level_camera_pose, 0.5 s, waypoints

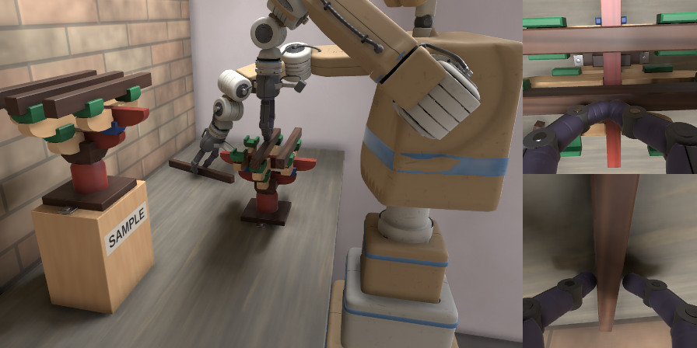R -190 465 1206, -42 87 27, -55 0 -83, 22, tips 0 -20 146, 0 19 147. L 17 280 941, 0 100 0, -22 0 -98, 0, tips 0 5 142, 0 -5 143. Base. Camera 487, 0 37 93, 100 -1 0
R453616551458587527445500417022t500500500i500500500 L504570485500600500478500402000t500500500i500500500 B500500500

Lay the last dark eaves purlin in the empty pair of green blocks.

R452616552458587527445500417000t500514496i500480492 L506561485500600500478500402000t500505504i500495503
